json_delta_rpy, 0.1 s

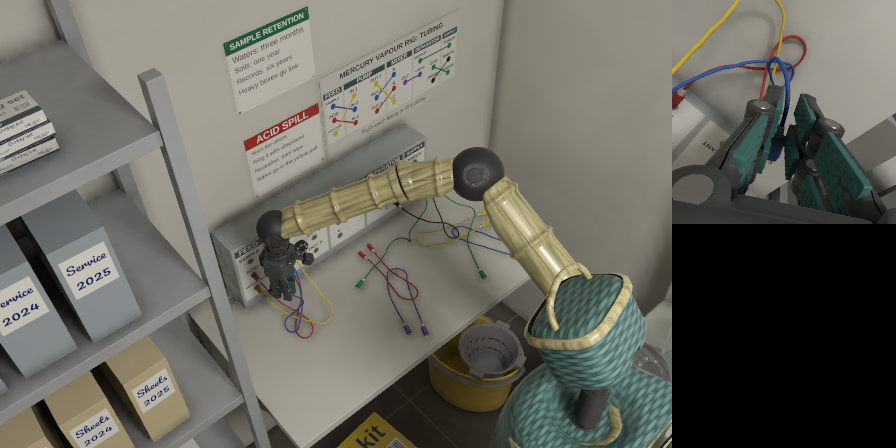R 832 94 167, 3 1 -100, -46 89 0, 13. Base. Camera -166 687 1539, 56 -44 -71, -67 -74 -7

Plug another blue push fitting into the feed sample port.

{"arm": {"position": {"x": 6.7, "y": 0.8, "z": 2.6}, "rotation": {"roll": 0.0, "pitch": 0.2, "yaw": -4.2}, "grip": 0.00}}
